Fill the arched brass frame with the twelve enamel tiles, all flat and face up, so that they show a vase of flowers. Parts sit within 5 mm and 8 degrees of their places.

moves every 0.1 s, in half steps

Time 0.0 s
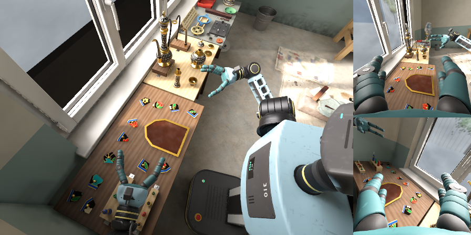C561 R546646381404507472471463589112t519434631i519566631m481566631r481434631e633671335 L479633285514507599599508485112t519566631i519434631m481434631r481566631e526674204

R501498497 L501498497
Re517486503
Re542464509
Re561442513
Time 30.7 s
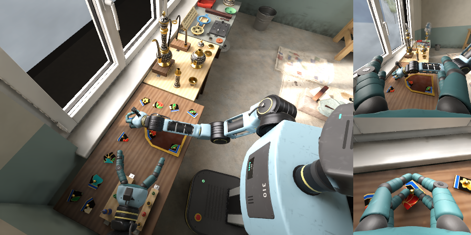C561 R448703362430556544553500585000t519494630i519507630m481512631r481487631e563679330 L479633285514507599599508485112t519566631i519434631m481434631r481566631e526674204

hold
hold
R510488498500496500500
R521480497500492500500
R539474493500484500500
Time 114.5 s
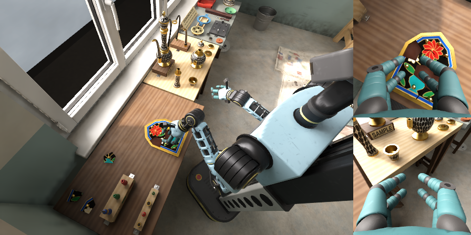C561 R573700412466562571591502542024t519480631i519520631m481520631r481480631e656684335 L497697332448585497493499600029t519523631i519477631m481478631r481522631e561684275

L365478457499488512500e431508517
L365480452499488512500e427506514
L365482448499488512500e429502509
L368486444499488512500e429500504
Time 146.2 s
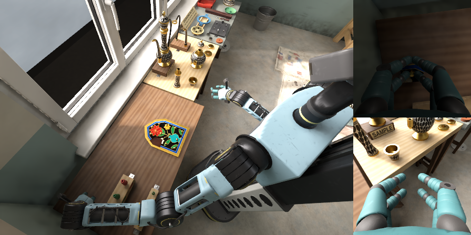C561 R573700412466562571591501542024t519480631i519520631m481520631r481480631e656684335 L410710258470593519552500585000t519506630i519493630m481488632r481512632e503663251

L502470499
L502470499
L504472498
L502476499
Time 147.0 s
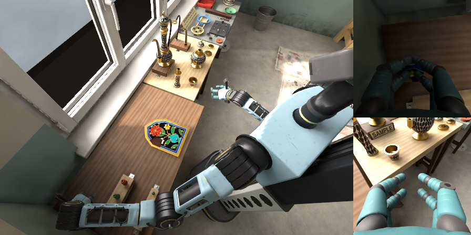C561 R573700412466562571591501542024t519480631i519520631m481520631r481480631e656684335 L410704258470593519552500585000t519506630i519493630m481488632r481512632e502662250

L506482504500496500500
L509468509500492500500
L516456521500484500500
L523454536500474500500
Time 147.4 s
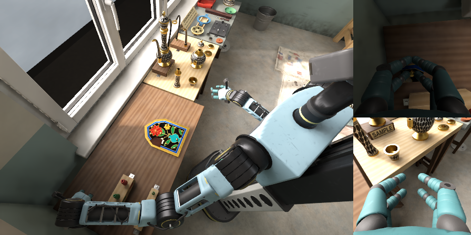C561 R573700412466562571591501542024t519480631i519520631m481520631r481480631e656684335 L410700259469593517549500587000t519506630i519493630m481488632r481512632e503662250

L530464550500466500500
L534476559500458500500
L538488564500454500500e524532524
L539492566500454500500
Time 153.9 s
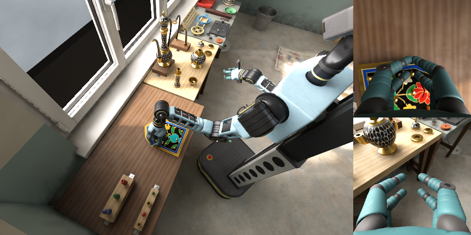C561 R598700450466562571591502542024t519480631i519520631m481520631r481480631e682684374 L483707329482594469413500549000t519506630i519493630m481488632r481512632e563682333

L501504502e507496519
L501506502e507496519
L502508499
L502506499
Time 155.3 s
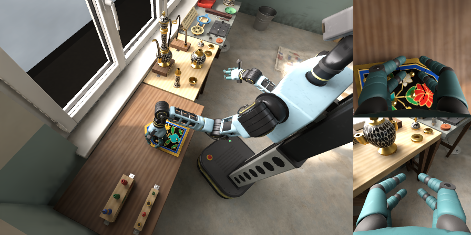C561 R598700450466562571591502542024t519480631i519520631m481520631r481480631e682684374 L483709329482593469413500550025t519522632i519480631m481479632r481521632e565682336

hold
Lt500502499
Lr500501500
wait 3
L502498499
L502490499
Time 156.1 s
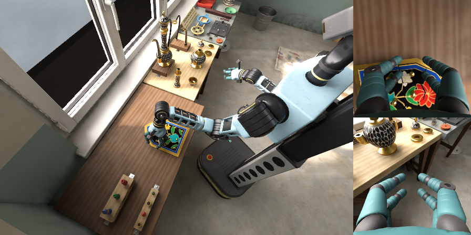C561 R598700450466562571591502542024t519480631i519520631m481520631r481480631e682684374 L483709329482593469413500550040t519528631i519472631m481472631r481528631e565682336

L502476499
L495456498e483492517
L483436497496502502500e472482535
L462426494490506507500e462474546
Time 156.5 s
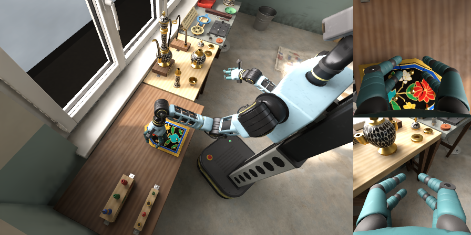C561 R598700450466562571591502542024t519480631i519520631m481520631r481480631e682684374 L482703329482593469414500550040t519528631i519472631m481472631r481528631e563680338

L435426488481514511500e451474532
L428432478473520517500
L440434466468522521500
L471438456467522524500
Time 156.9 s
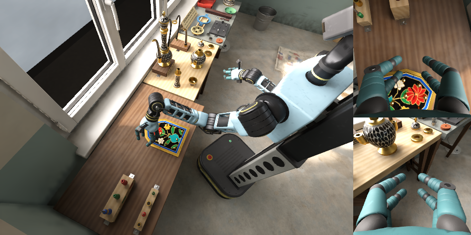C561 R598700451466562571591502542024t519480631i519520631m481520631r481480631e682683374 L473693327474588461417500556040t519528631i519472631m481472631r481528631e556677341

L508440450470522525500
L534448449473520522500
L549456453478516519500
L550468461484512514500
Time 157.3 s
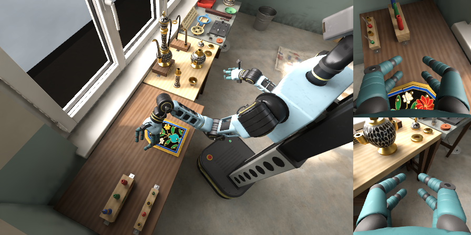C561 R599700450466562571591502542024t519480631i519520631m481520631r481480631e682683374 L474683318456575451426500567040t519528631i519472631m481472631r481528631e562681334

L541478470489508510500e544516466
L528488480494504505500
hold
hold
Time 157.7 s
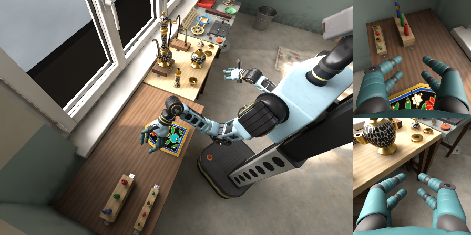C561 R598700450466562571591502542024t519480631i519520631m481520631r481480631e682684374 L479680314451571449428500570040t519528631i519472631m481472631r481528631e568684330

hold
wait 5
L501500497
hold
hold
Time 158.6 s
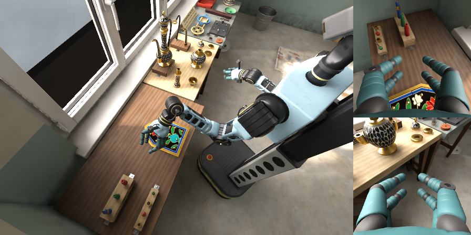C561 R598700450466562571591502542024t519480631i519520631m481520631r481480631e682684374 L479680314451571449428500569040t519528631i519472631m481472631r481528631e568684330

hold
hold
hold
hold
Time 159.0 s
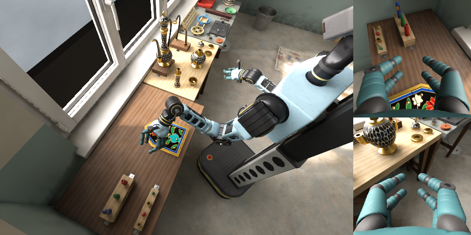C561 R598700450466562571591502542024t519480631i519520631m481520631r481480631e682684374 L479680314451571449428500569040t519528631i519472631m481472631r481528631e568684330

hold
hold
hold
hold
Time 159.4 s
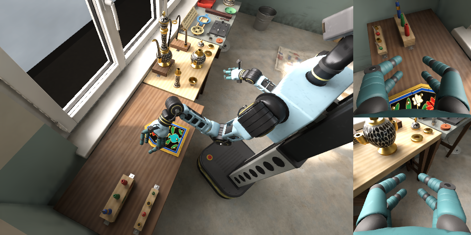C561 R598700450466562571591502542024t519480631i519520631m481520631r481480631e682684374 L479680314451571449428500569040t519528631i519472631m481472631r481528631e568684330

done
